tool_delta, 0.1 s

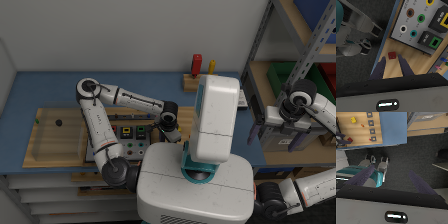R 403 818 533, 0 100 0, 99 0 -16, 128. L 62 1104 682, 0 100 0, -57 0 82, 46. Base. Camera 2030, 5 78 62, 100 -7 0

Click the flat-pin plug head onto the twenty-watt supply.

L500500507500500500500 B500500500
